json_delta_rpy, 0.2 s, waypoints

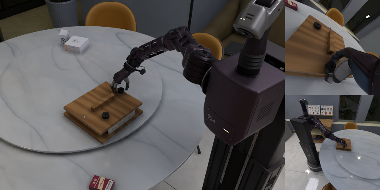R 103 -629 90, 0 0 -100, 98 -19 0, 44, tips 12 11 104, 20 67 106, 5 68 105, -8 33 55, -18 33 50. Base. Camera 690 395 1020, -45 -63 -63, -83 56 2

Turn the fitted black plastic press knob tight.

{"arm": {"position": {"x": 0.3, "y": -0.5, "z": -0.2}, "rotation": {"roll": 0.0, "pitch": 0.0, "yaw": -0.2}, "grip": 0.27, "thumb": {"thumb_x": 0.0, "thumb_y": 12.0, "thumb_z": 0.0}, "index": {"index_x": 0.0, "index_y": -12.0, "index_z": 0.0}, "middle": {"middle_x": 0.0, "middle_y": -12.0, "middle_z": 0.0}, "little": {"little_x": -0.2, "little_y": 0.3, "little_z": -0.7}}, "base": {"forward": -0.1, "left": 0.0, "turn_left": 0.0}}
